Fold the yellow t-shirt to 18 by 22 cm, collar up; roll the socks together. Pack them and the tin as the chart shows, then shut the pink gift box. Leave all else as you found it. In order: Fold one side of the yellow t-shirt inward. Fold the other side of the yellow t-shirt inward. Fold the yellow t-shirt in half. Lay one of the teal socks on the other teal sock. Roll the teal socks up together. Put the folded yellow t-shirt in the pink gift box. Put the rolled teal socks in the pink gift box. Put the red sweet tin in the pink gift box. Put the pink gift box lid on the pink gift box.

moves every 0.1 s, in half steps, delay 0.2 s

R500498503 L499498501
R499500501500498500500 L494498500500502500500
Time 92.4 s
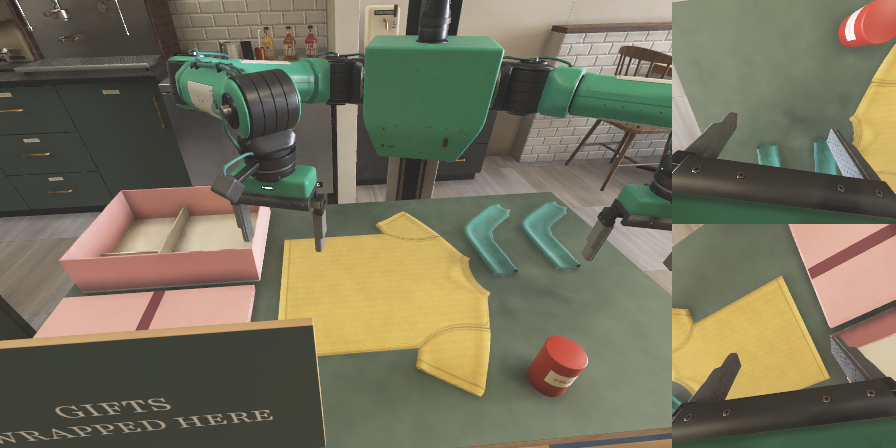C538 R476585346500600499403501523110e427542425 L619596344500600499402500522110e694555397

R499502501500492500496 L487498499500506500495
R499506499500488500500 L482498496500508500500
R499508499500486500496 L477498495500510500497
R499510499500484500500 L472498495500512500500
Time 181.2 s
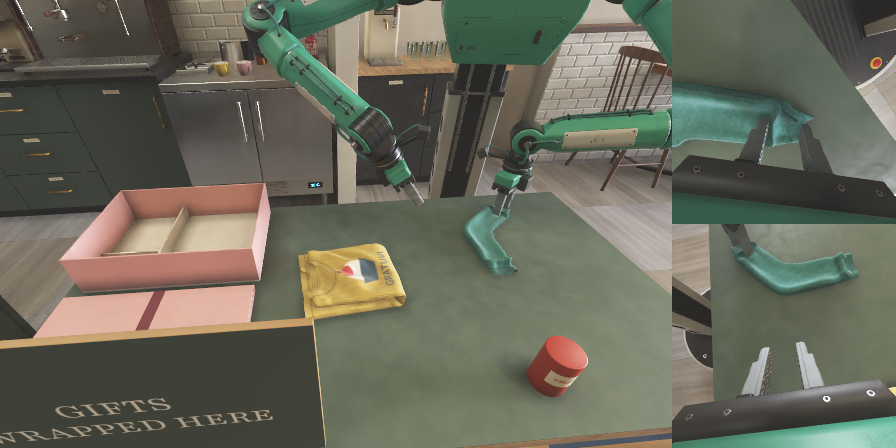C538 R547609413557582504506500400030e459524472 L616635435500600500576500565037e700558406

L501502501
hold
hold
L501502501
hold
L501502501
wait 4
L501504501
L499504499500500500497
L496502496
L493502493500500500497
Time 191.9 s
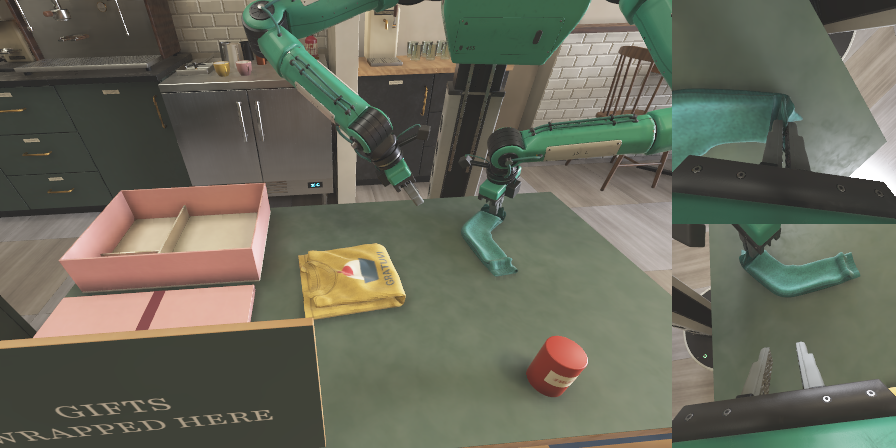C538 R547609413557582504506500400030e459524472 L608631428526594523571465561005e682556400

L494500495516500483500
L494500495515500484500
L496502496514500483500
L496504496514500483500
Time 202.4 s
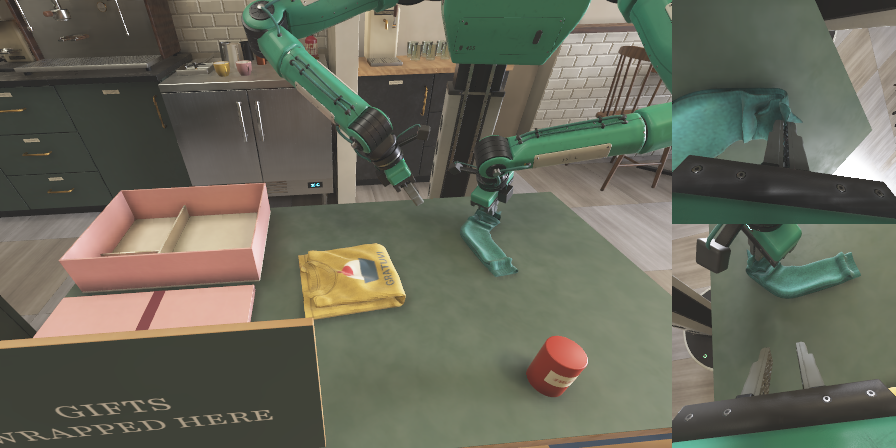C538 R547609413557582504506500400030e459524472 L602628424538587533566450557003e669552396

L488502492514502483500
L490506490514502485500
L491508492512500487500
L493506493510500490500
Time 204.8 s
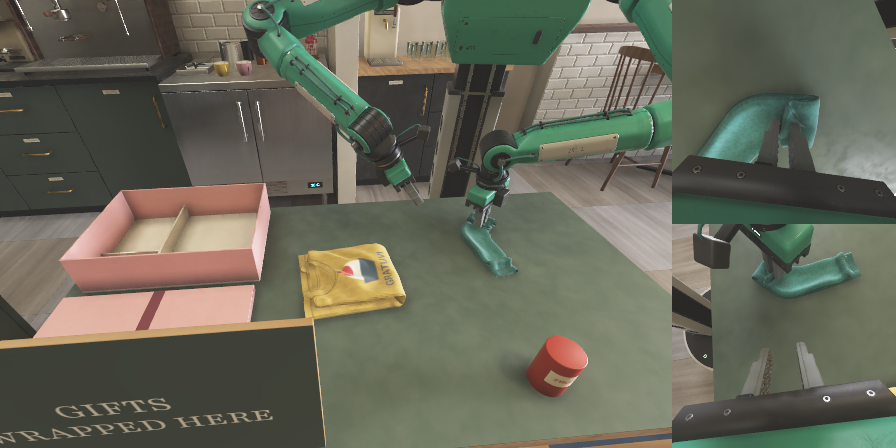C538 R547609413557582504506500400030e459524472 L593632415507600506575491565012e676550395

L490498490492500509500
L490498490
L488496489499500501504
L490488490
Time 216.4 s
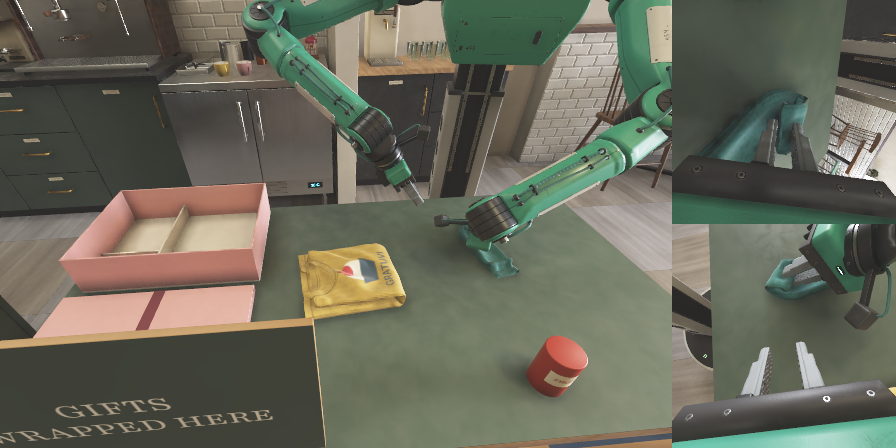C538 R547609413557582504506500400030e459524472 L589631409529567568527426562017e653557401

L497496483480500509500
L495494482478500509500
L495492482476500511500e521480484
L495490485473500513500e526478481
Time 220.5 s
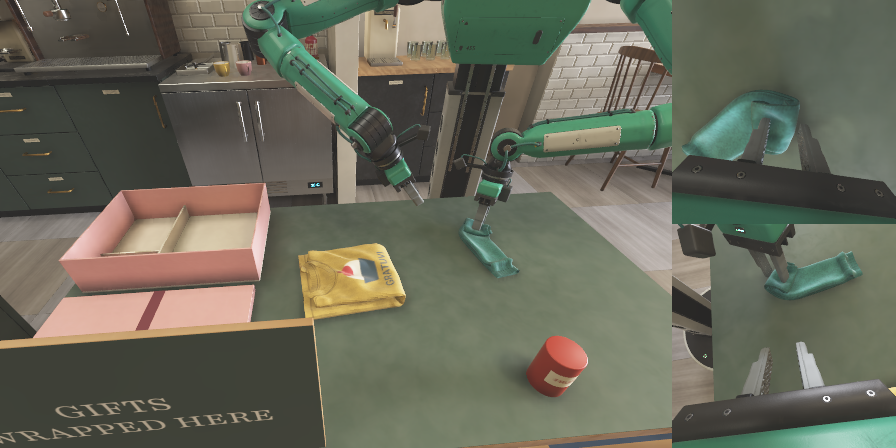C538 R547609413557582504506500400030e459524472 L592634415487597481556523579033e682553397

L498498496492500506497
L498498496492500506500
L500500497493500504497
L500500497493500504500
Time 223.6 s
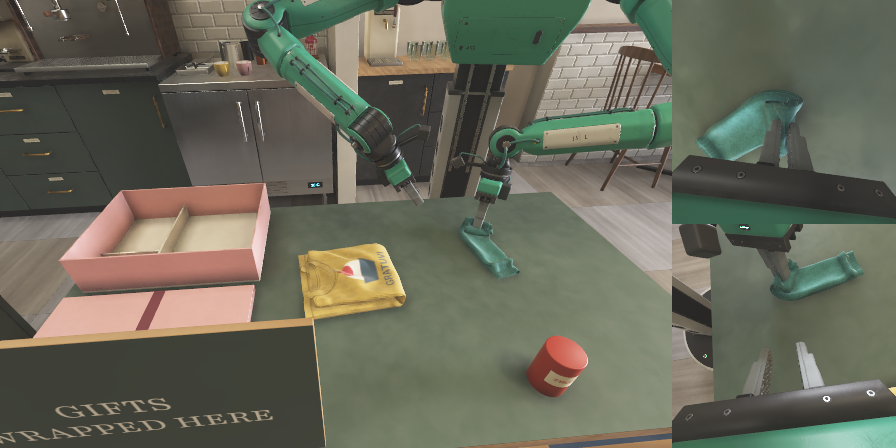C538 R547609413557582504506500400030e459524472 L590631412488597481551523583009e681552397

L501492493518488492500e491492495
L501492496518486492500
L500490494518486492500
L500492494521488492500
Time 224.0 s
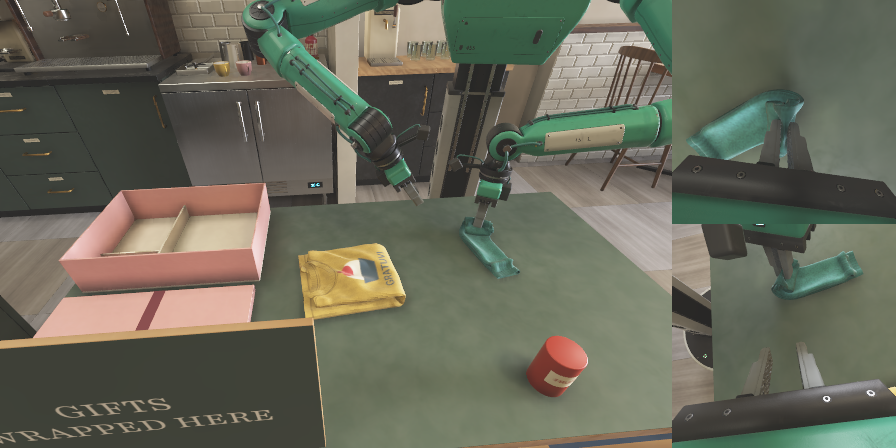C538 R547609413557582504506500400030e459524472 L589629411497600495543506590009e678550395

L500492492521486492500
L500492492521486492500
L500494492522486491500
L501496490522484491500
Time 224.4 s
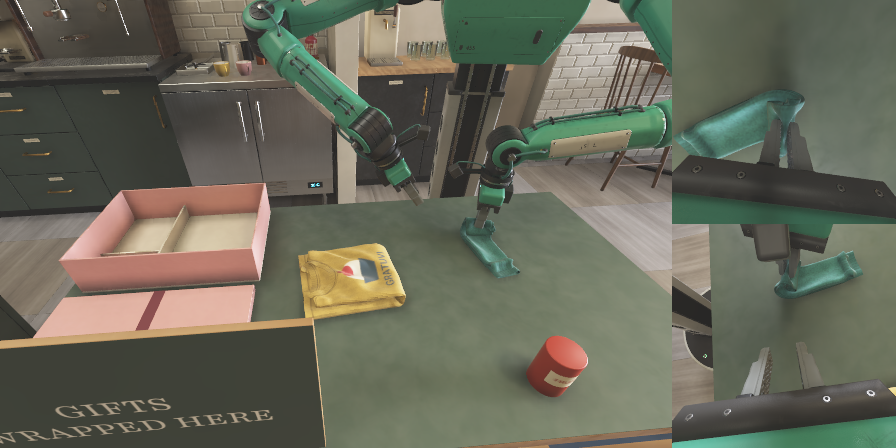C538 R547609413557582504506500400030e459524472 L589627409503599511533489594009e677550395

L500498489521484495500
L500498489521484498500
L501500490523484497500
L503500489523484497500
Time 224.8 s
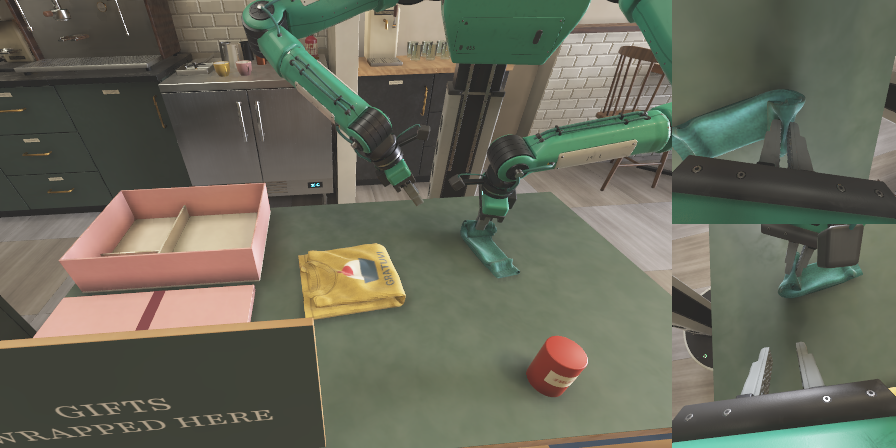C538 R547609413557582504506500400030e459524472 L588626407506596526523473594009e675551395

L501498487520486497500
L503498489520486497500
L503500489521484498500
L504502487520486497500
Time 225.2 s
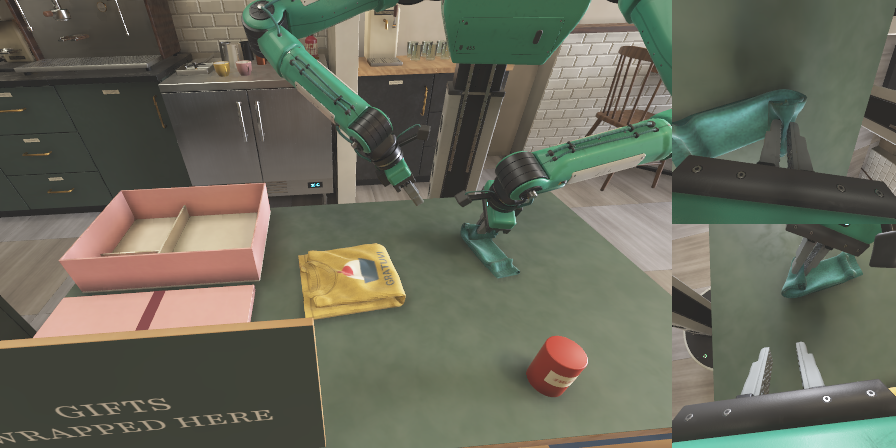C538 R547609413557582504506500400030e459524472 L588627404504590542511457590009e674553396

L503500489517486500500
L501502490516486501500
L504504490516486501500
L504504490516488501500
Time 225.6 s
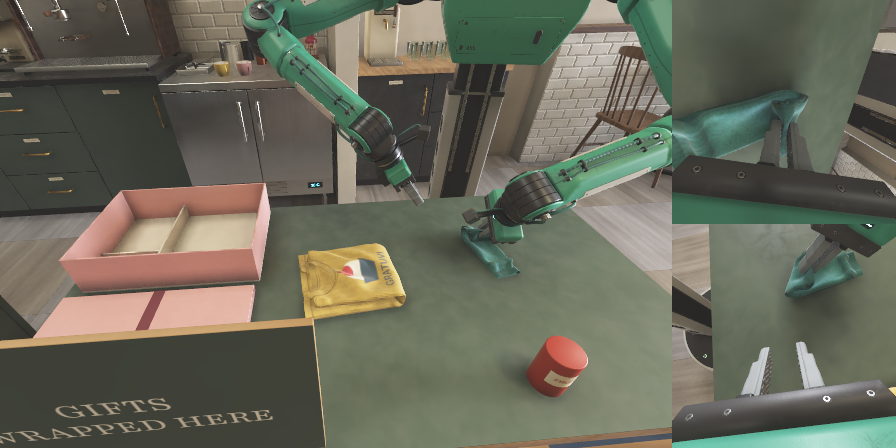C538 R547609413557582504506500400030e459524472 L588627401499582557499443582009e673555398

L504502490514488502500
L504504493513488501500
L505506494510490501500
L503504494510492501500
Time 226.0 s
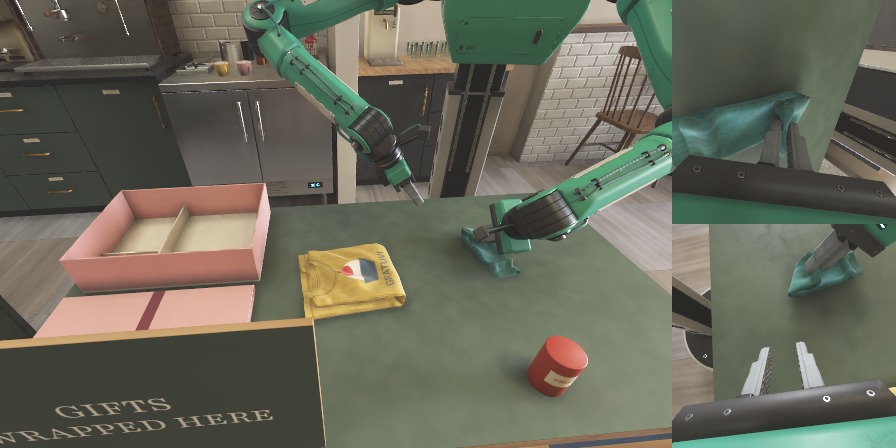C538 R547609413557582504506500400030e459524472 L589628398492575566492434574008e673558400

L503502494508494500500
L503500497506494500500
L503500497
Le496496496
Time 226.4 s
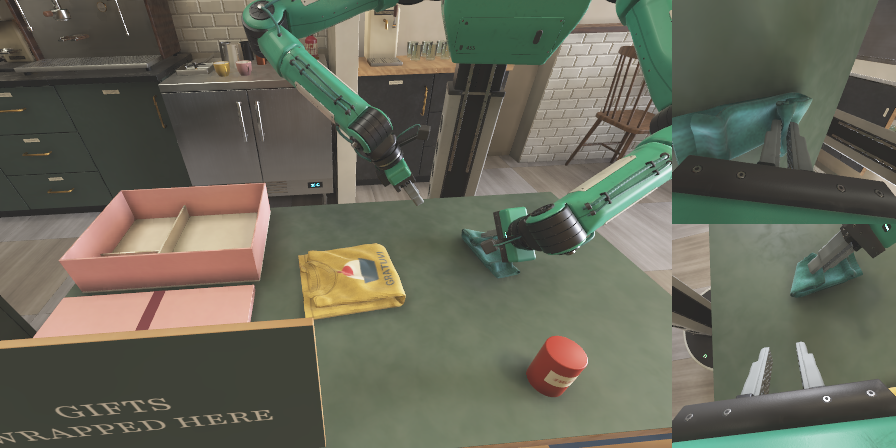C538 R547609413557582504506500400030e459524472 L589629397488570571488428569008e672559401

hold
hold
hold
hold
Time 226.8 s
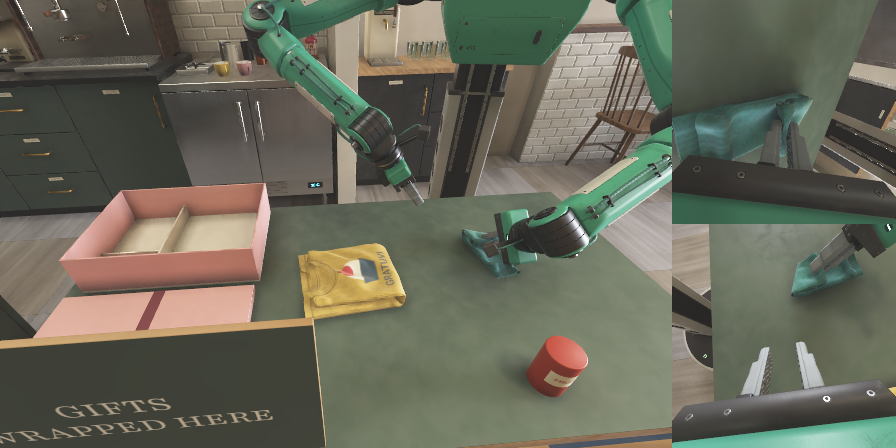C538 R547609413557582504506500400030e459524472 L589629396487569571487428568008e672559401

L504502498504496501500
L504506496507494504512
L504502498506496503500
L501496501500498500500
L503494497496500499500
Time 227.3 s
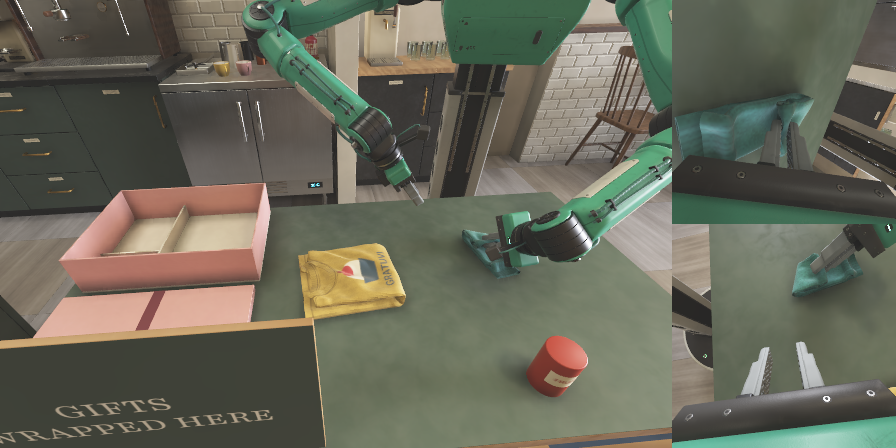C538 R547609413557582504506500400030e459524472 L589630395484567573487426565020e672560401

L504492490493500499500
L507492484486500498500
L507492481479500496500
L507490481474500495500
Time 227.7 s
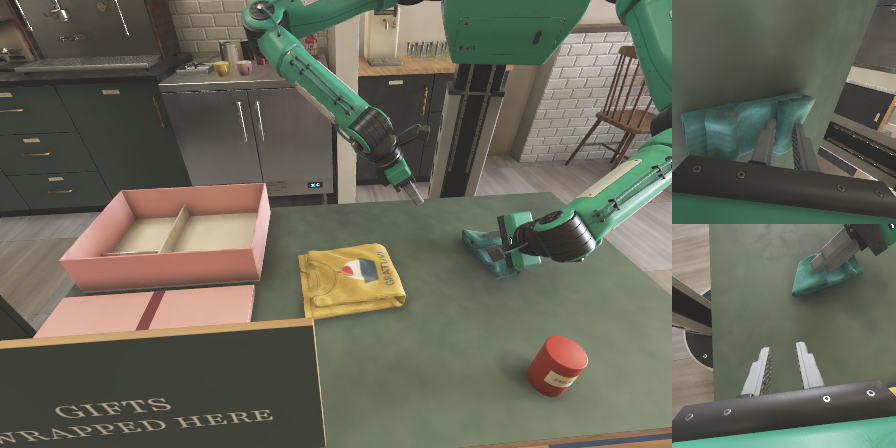C538 R547609413557582504506500400030e459524472 L590629394485570570486428568020e674558400

L507490481474500495500
L505486483473500494500
L505482486470500494508e516470483
L504476493469500492500
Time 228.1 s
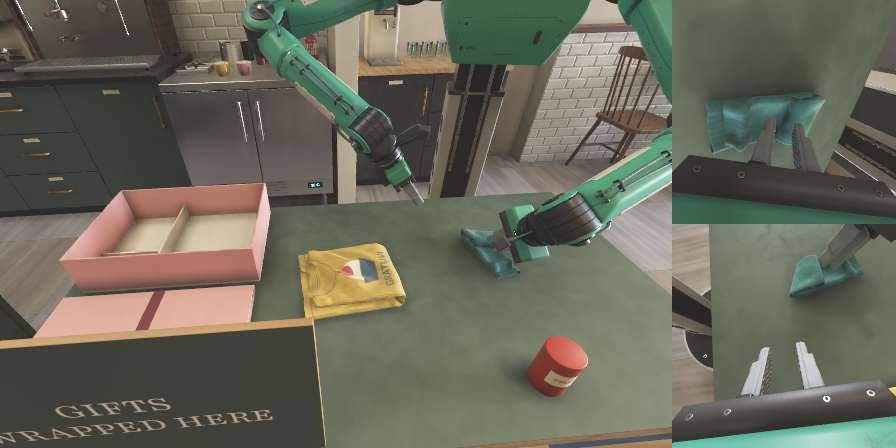C538 R547609413557582504506500400030e459524472 L591628390487581557484441579020e677555398

L501470501470500494511
L500470511470500494500
L499472521469500492510
L495478528469500492500
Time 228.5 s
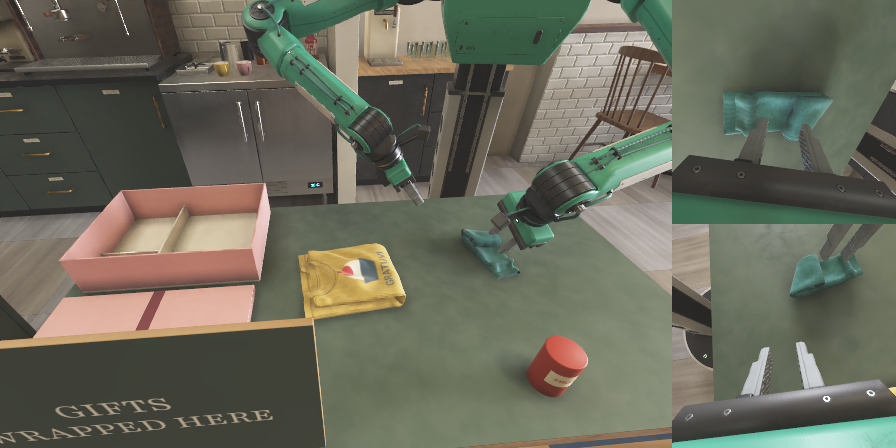C538 R547609413557582504506500400030e459524472 L591623388492592537481462590040e681548394

L494486533473500494500
L496492524483500498500
hold
hold
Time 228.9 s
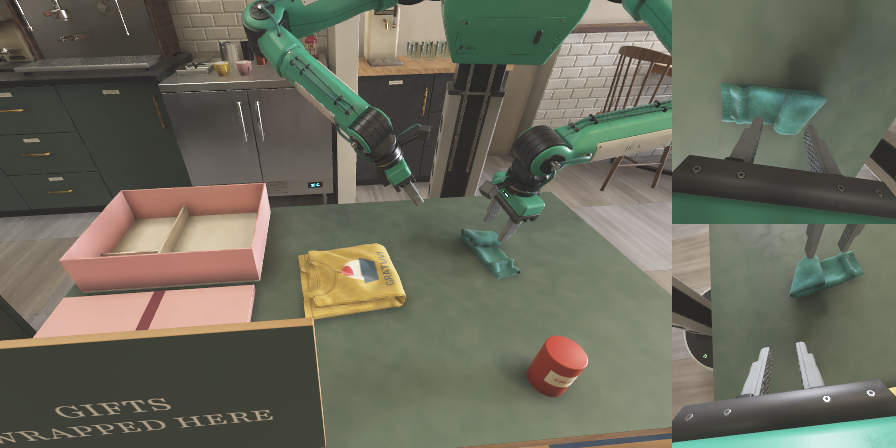C538 R547609413557582504506500400030e459524472 L590618394497599515479485597050e682545393

hold
L499498504499504499500
L496498507496506499500
L493500513492510500500
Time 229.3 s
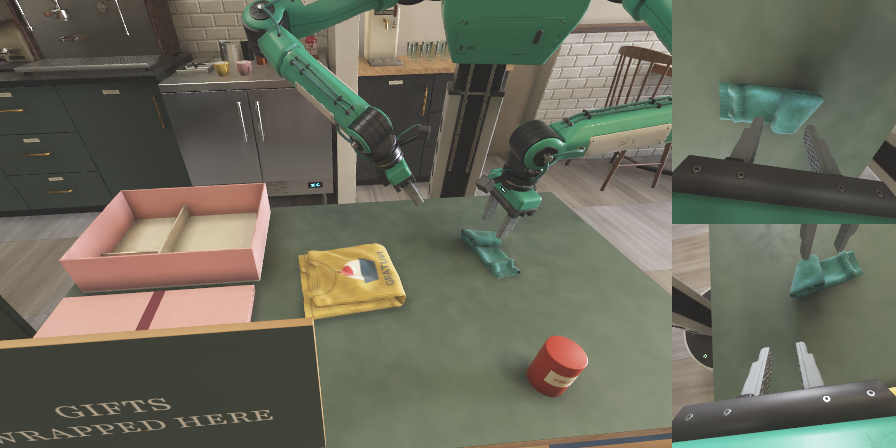C538 R547609413557582504506500400030e459524472 L590618394497599512479487597050e682545393

L492500514489512500500
L491500516487514499500
L492504517487514499497
L493506519487516499500
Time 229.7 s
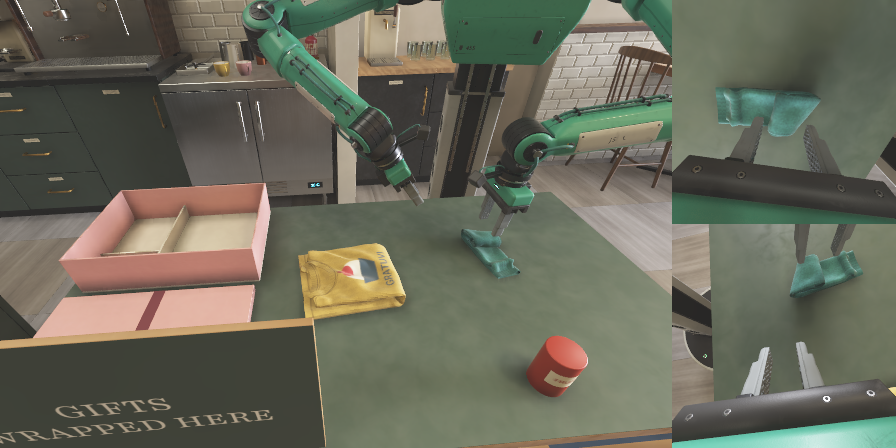C538 R547609413557582504506500400030e459524472 L588618397498600505487494599050e679544392

L493506519486518498500e480494495
L496508518484518499500
L498510520484516499500
L499514518482510499500
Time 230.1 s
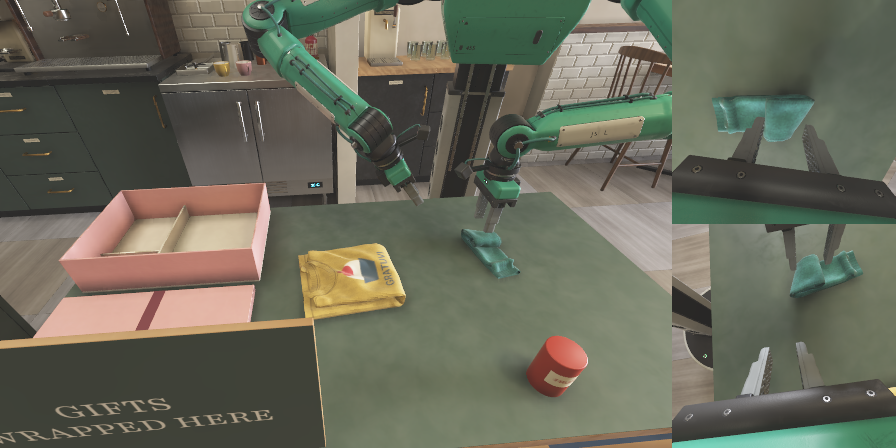C538 R547609413557582504506500400030e459524472 L586620401500600495500505600047e675544391

L502520518479504502500
L503524514479500502500
L503528508483500500500
L503530506492500500500
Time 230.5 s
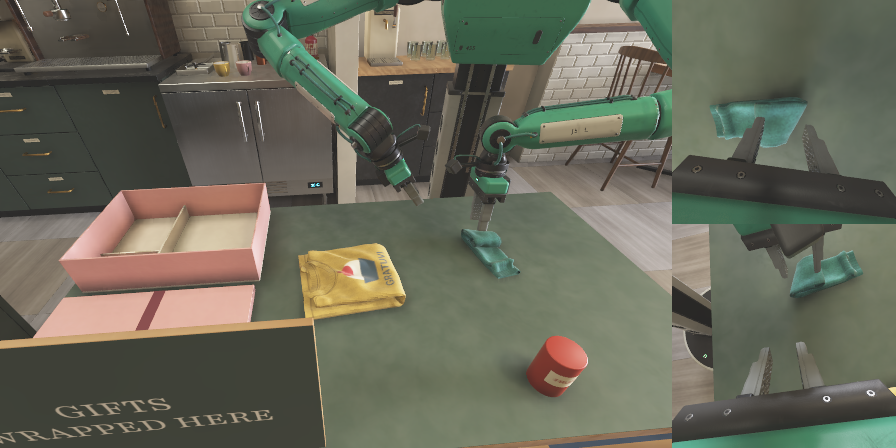C538 R547609413557582504506500400030e459524472 L585624404499598482507518598047e673546392

L503530503
L501526501499500501500
L501520501
L501512501
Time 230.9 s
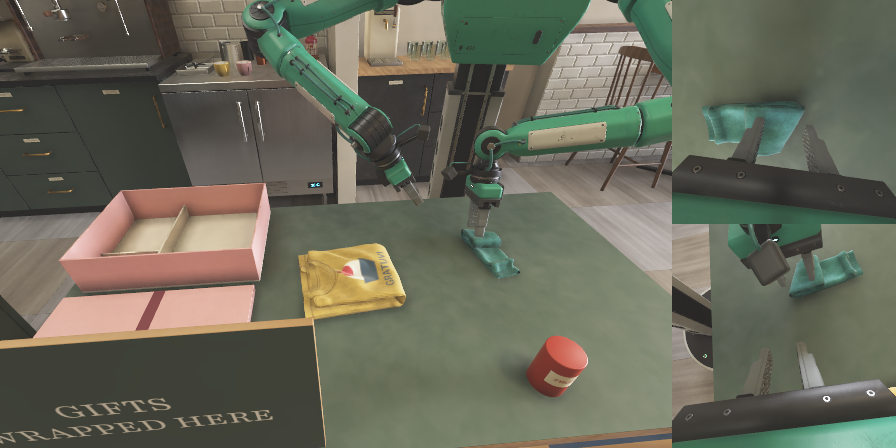C538 R547609413557582504506500400030e459524472 L586631405499597475506525597047e671551395

hold
hold
hold
L503500497497500500497
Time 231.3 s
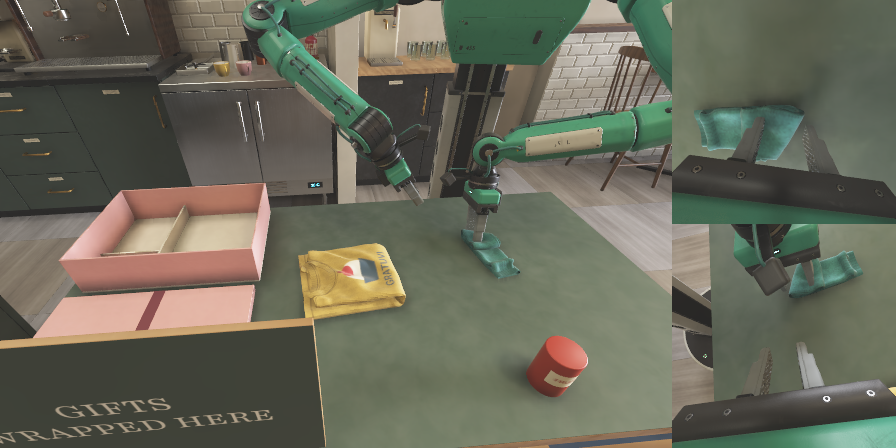C538 R547609413557582504506500400030e459524472 L585633405499597474506526596047e671551396

L501500493493500502500
L501498493492500500497
L503498494492500500500
L503500494492500500497
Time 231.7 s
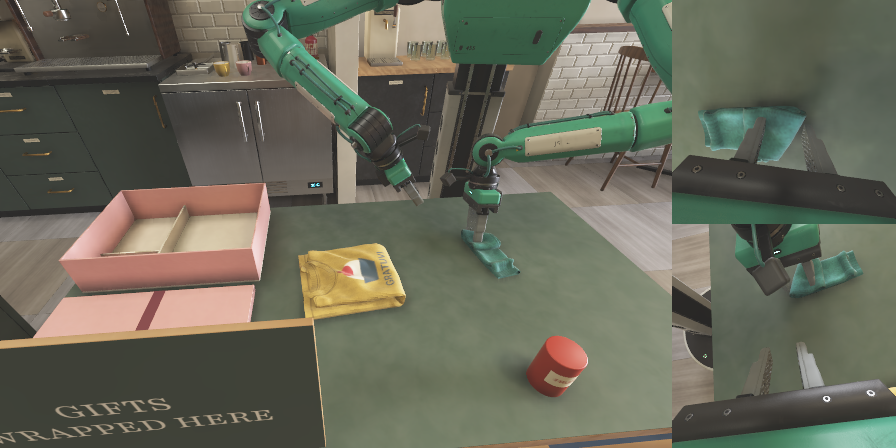C538 R547609413557582504506500400030e459524472 L585633404498595470506530595041e670551396

L501500496493500502500e494496497
L500498494493500502497
L500496494492500500500
L501496496490500502497
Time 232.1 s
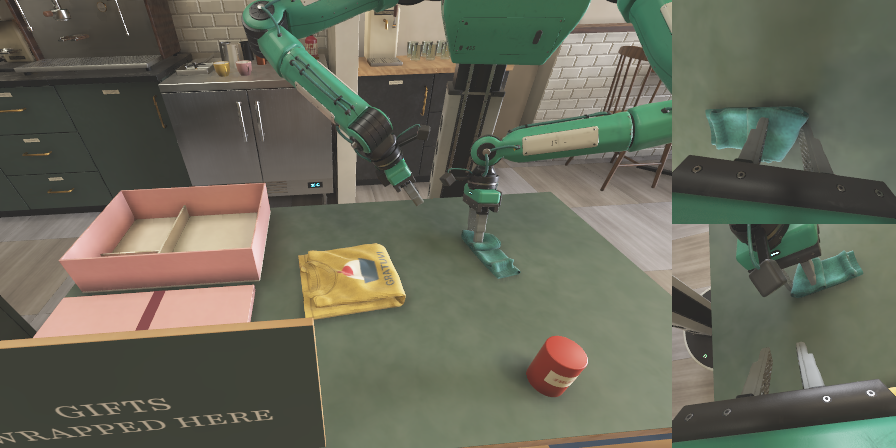C538 R547609413557582504506500400030e459524472 L585633402498593465506536593035e669551395

L501496496490500502500
L503498497492500500497
L501498499492500500500
L501500501496500502497
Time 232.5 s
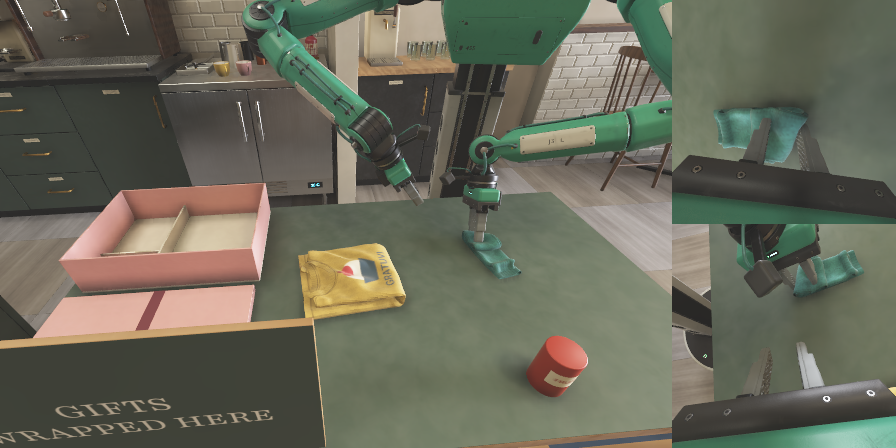C538 R547609413557582504506500400030e459524472 L585633401497591458506542591029e669551395

L501500501
L503498500500500500497
hold
L501500501500500500497
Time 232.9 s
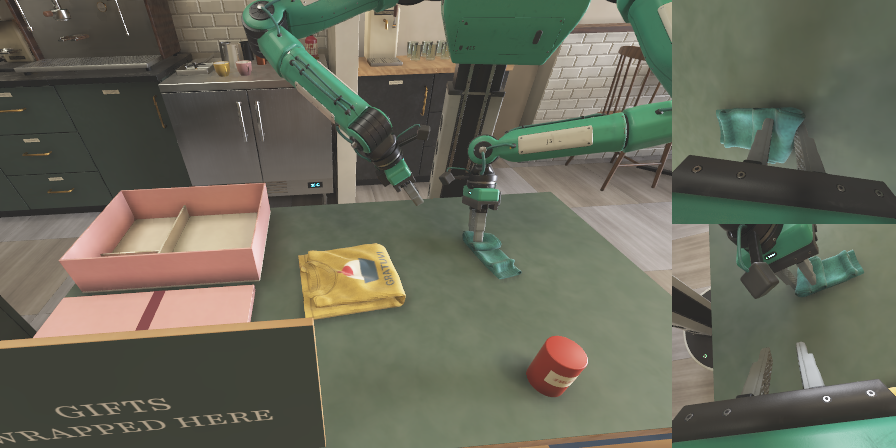C538 R547609413557582504506500400030e459524472 L585633401497590456506544590023e668552396

hold
L501498501500500500497
hold
L501500501500500500497
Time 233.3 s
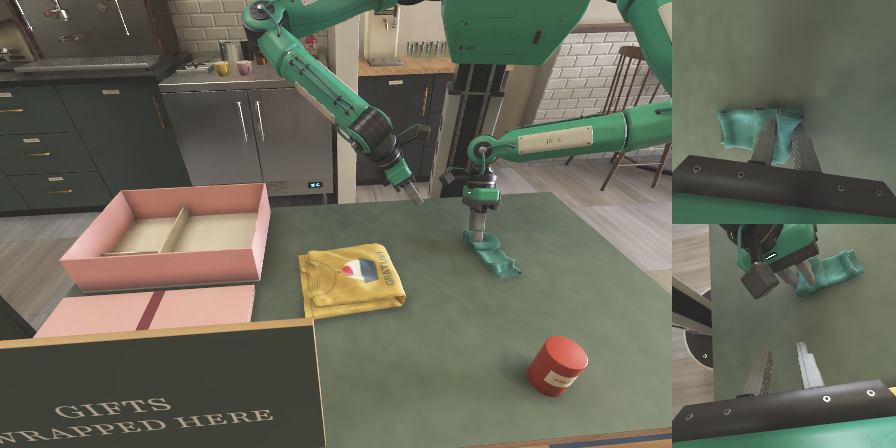C538 R547609413557582504506500400030e459524472 L585633401497590456506544590018e668552396

hold
L504500501500500500497
hold
L503498500500500500497
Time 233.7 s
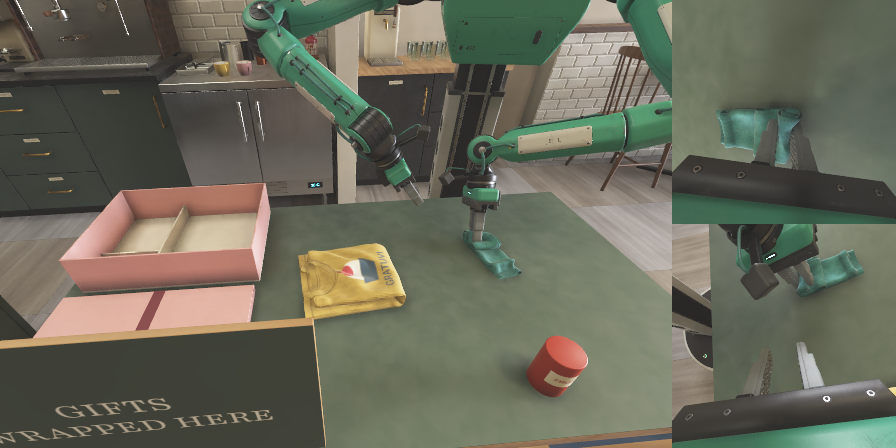C538 R547609413557582504506500400030e459524472 L585633401497590456506544590014e668552396

hold
L501500501500500500497
hold
hold
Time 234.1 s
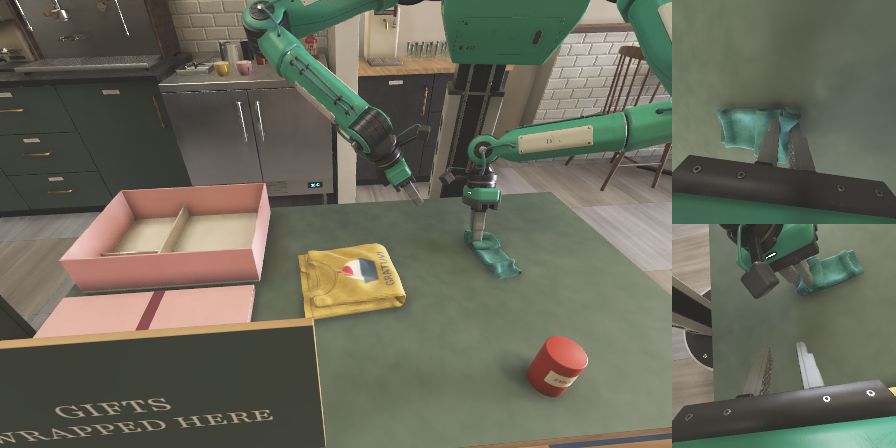C538 R547609413557582504506500400030e459524472 L585633401497590456506544590010e668552396

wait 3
L503496500503498500500
L503494500507498501500
L501492499511498500500
L501492499514498500500
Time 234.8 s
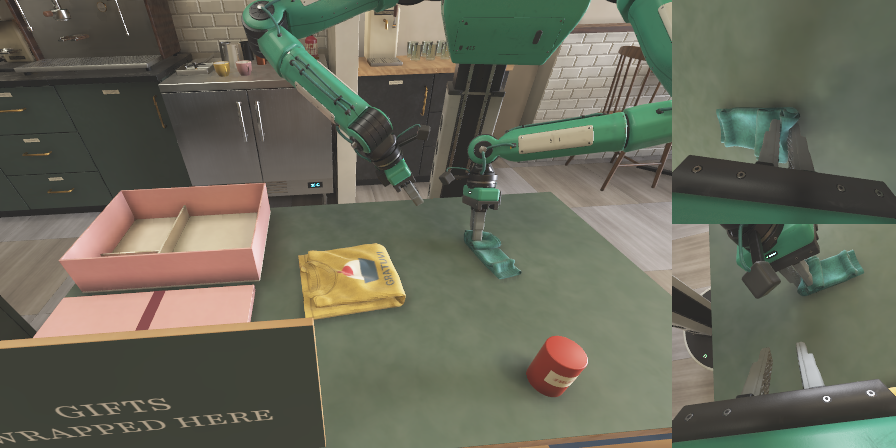C538 R547609413557582504506500400030e459524472 L585632401498591458505542590010e668552396

L504490498516496501500
L506488497516496501500
L504488496517496500500
L501488496520496499500
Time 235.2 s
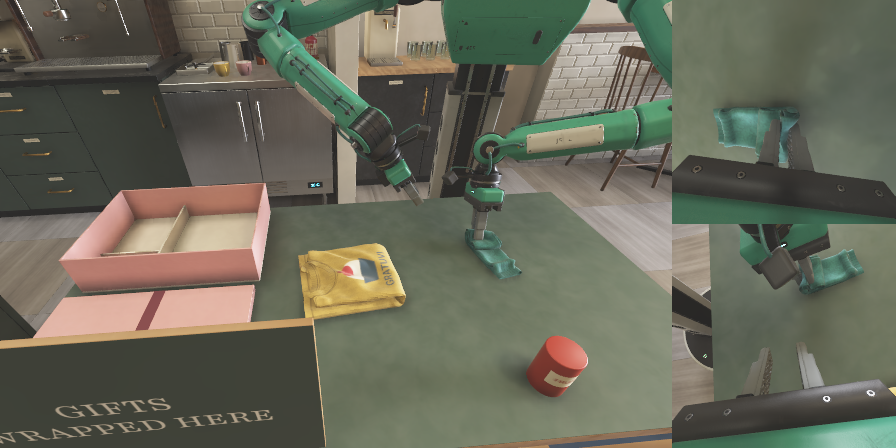C538 R547609413557582504506500400030e459524472 L586630400499595469503531595010e672550394

L503488497523494499500
L504488496524494501500e511488494
L505488491526494502500e514488494
L507488490526492502500e514492497
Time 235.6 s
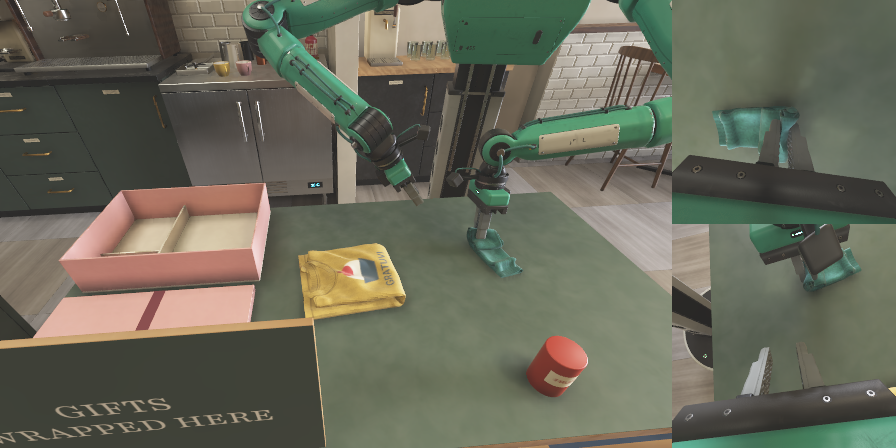C538 R547609413557582504506500400030e459524472 L586628399500599486499514599010e674548393

L505488491526492502500
L504490490526492502500
L507492487526492502500
L507494487526492502500
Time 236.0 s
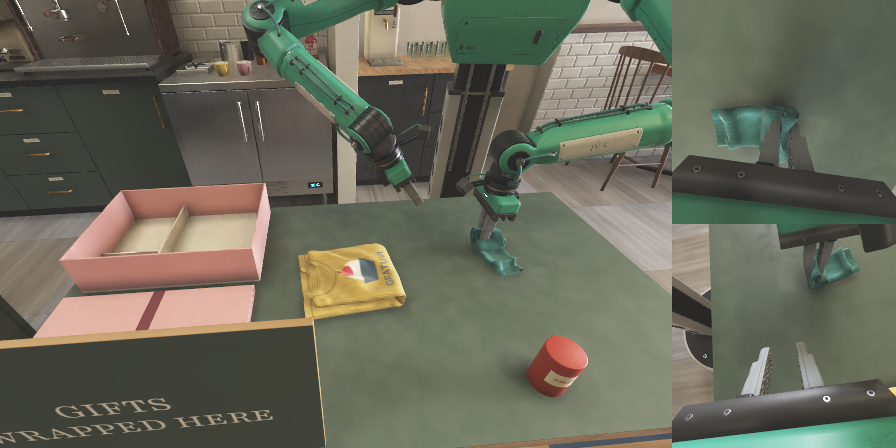C538 R547609413557582504506500400030e459524472 L587626397499600503494497600010e676546393

L507496487527492504500
L507496487527492504500
L507498487527494504500
L507500487526494505500
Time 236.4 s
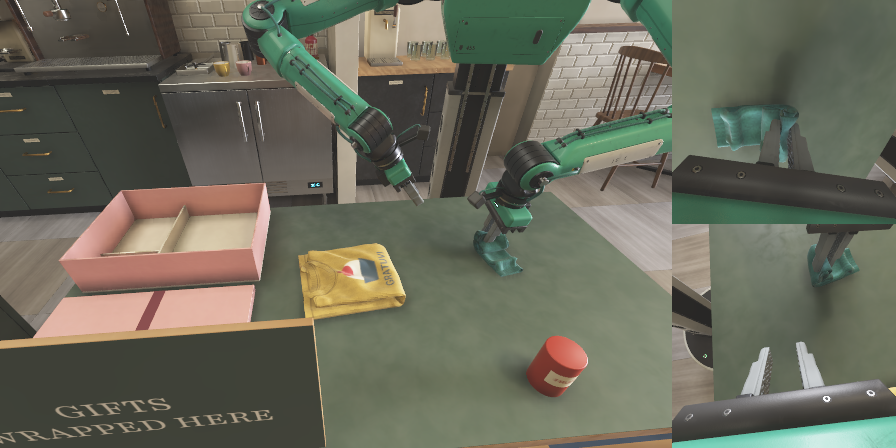C538 R547609413557582504506500400030e459524472 L588625393496597523488477596010e678547393

L508500486526492505500
L508498483524492504500
L507500484524494504500
L507500487523494505500
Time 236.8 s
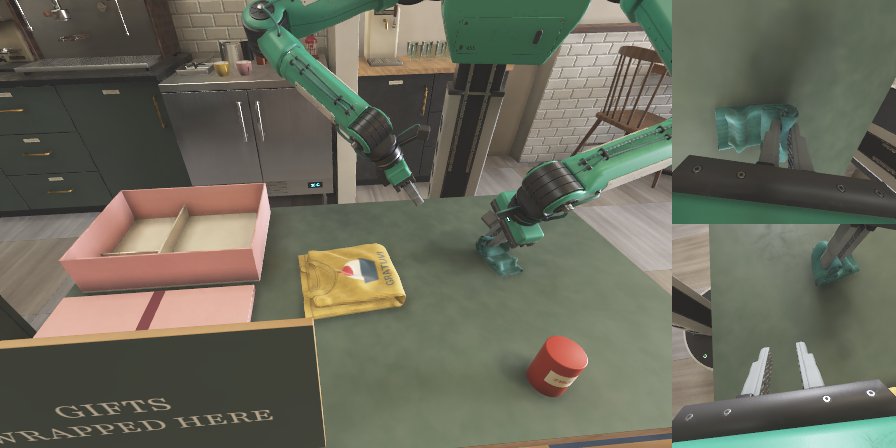C538 R547609413557582504506500400030e459524472 L589625390492590542484457589010e679550395

L507502487520494505500
L508504486518494504500
L505504486518496504500
L505506489517496505500
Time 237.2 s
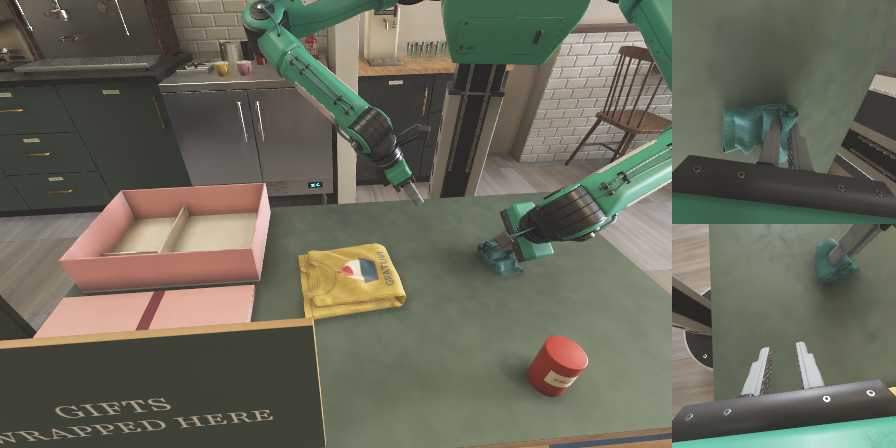C538 R547609413557582504506500400030e459524472 L590626386487582556482442580010e677552396

L505506489516496504500
L507506490513498501500
L504504493509498503500
L504504496509498503500
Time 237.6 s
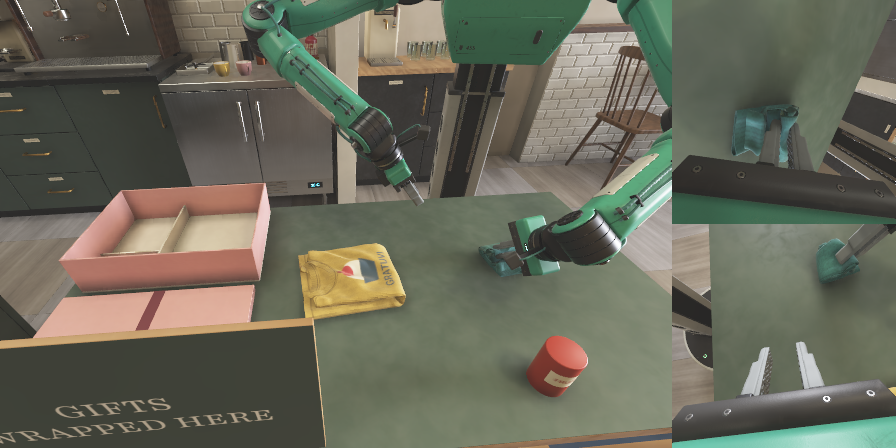C538 R547609413557582504506500400030e459524472 L591628383483572567481431570010e671555398

hold
hold
hold
L505500494501500501500
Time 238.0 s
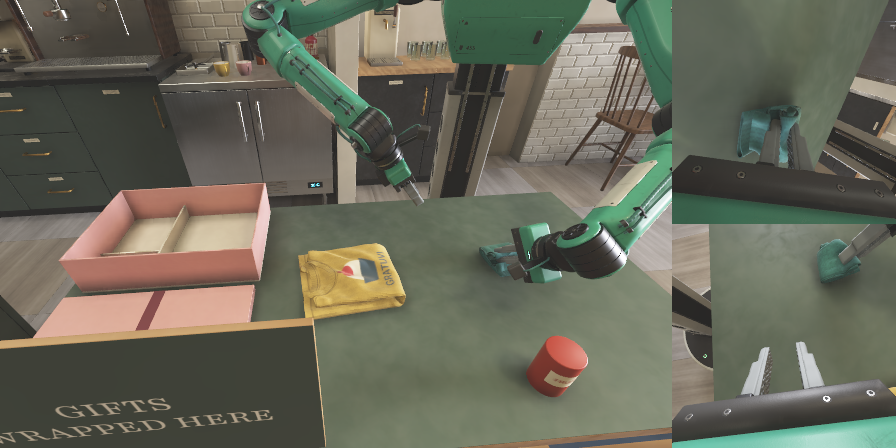C538 R547609413557582504506500400030e459524472 L591628382481569569481428567010e669556398

L507502487503500503500
L505504489504500501500
L505504491504500501513
L503500497
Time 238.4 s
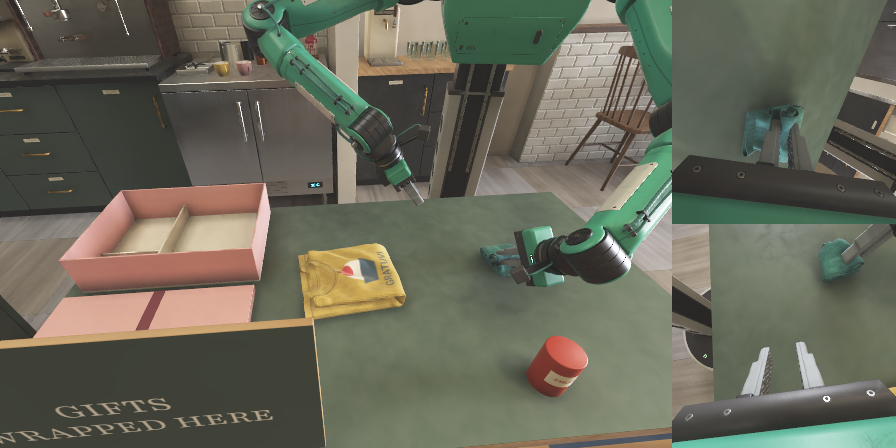C538 R547609413557582504506500400030e459524472 L592629380481568571482426565010e667556398

L503496500500500500511
L504492496497500500500
L505492489494500500500
L507490484489500497500e504484487
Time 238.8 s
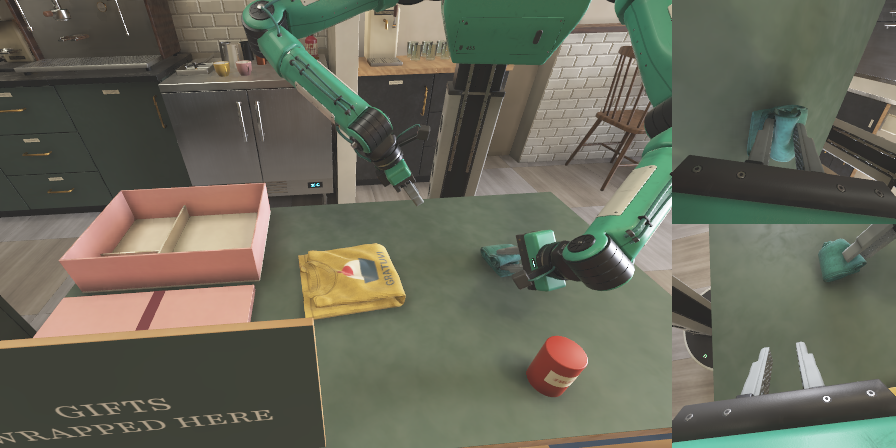C538 R547609413557582504506500400030e459524472 L592629379481567572482426565024e666556398

L507488484484500496500e514480485
L508486483480500495500
L508486483476500494500
L507480484471500492500
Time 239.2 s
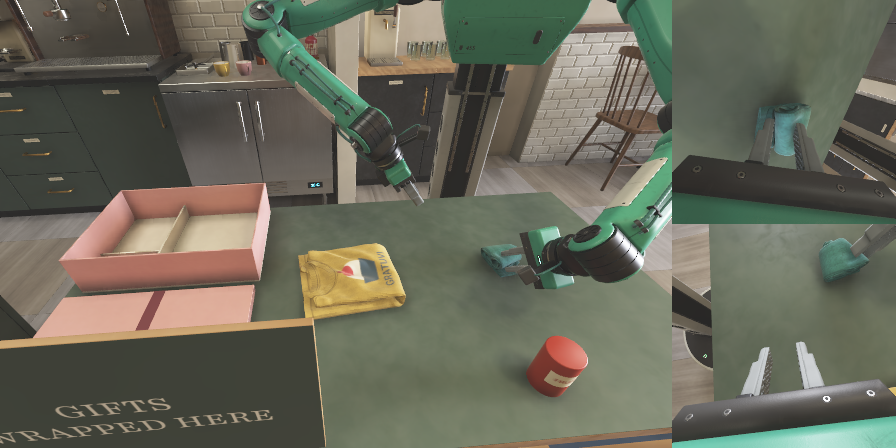C538 R547609413557582504506500400030e459524472 L593627375483576563480435573024e670551396

L505474489470500491508
L504470496467500491500
L500468503466500490516
L498466514466500490500
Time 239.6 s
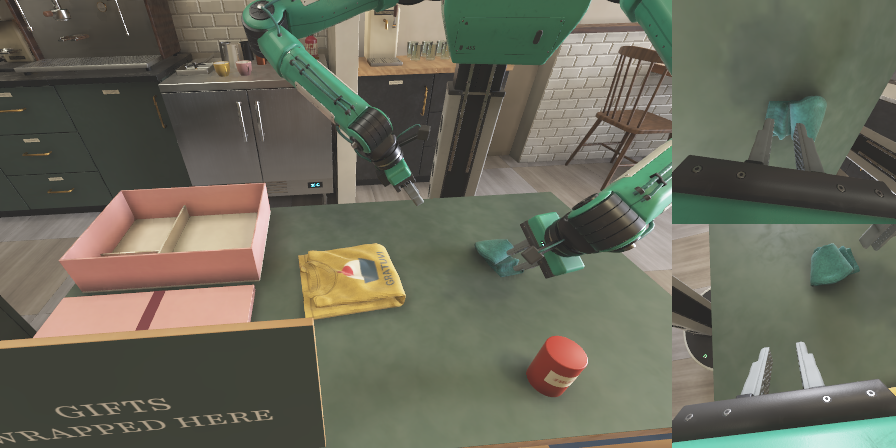C538 R547609413557582504506500400030e459524472 L594623372487587547477451584032e676547393

L496466524467500491510e519466485
L494472533469500492500
L492478534471500492500
L495488526483502495500
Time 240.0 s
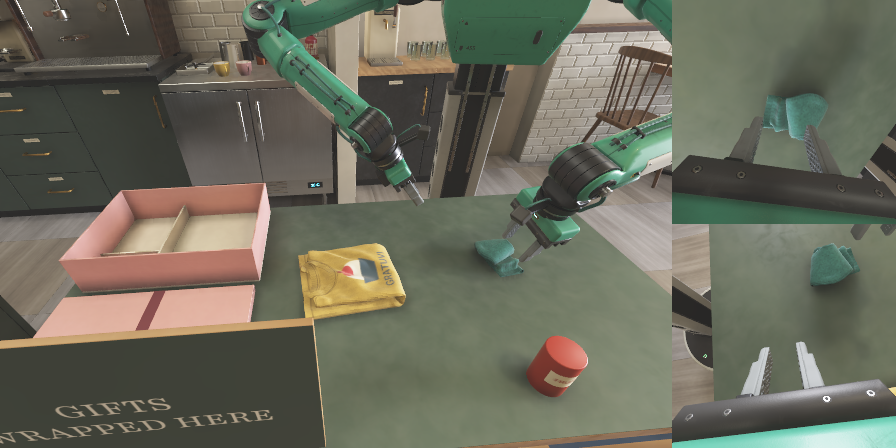C538 R547609413557582504506500400030e459524472 L593616376494597522474477594050e682540390

hold
L501498501500500500500
hold
L503498503
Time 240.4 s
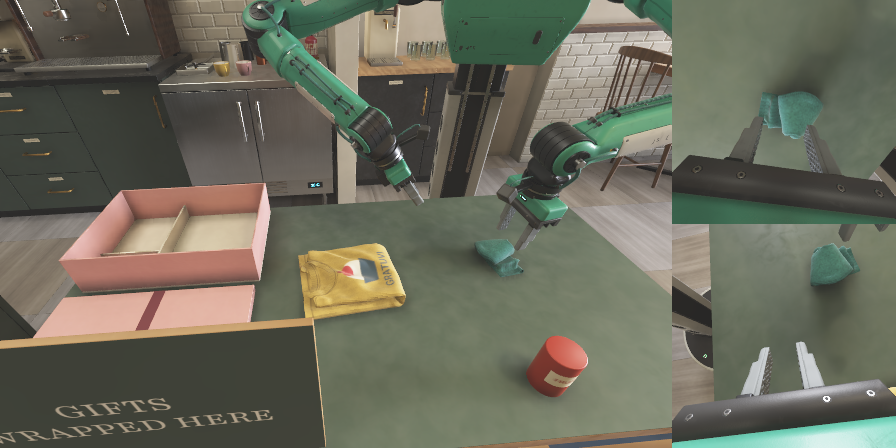C538 R547609413557582504506500400030e459524472 L592614380497599512474488596050e683538389

L502498507497502500500
L500500511494506500500
L500500514494508500500
L499500516493510499500
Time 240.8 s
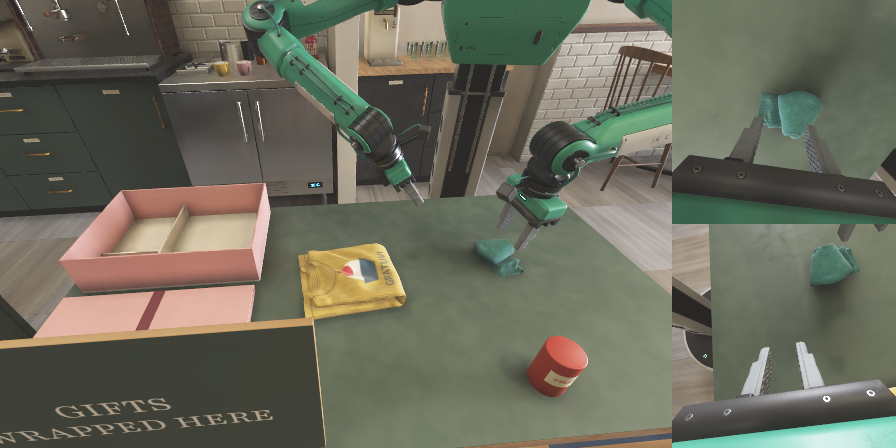C538 R547609413557582504506500400030e459524472 L592614381497599510476490597050e683538389

L499500518490510499500
L498502520490512499500
L499506521490514499500
L499506524487516499500
